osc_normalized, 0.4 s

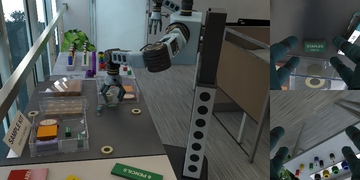R 271 -388 1061, 0 0 -100, 17 98 0, 90, tips 19 -53 131, 19 53 131, -19 53 131, -19 -53 131. L 341 328 861, 0 0 -100, 84 54 0, 50, tips 19 34 131, 19 -33 131, -19 -33 131, -19 33 131. Base. Camera -32 1424 1451, 21 -88 -42, -97 -25 4

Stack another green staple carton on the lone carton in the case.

[0.000, 0.000, 0.000, 0.000, 0.000, 0.000, -0.62, 0.000, 0.000, 0.000, 0.000, 0.000, 0.000, 0.000, 0.000, 0.000, 0.000, 0.000, 0.000, -0.003, 0.005, -0.042, 0.000, 0.000, 0.000, 0.05, 0.000, 0.011, 0.000, 0.000, -0.010, 0.002, 0.000, -0.008, 0.000, 0.000, 0.008, 0.000, 0.000, 0.000, 0.000]
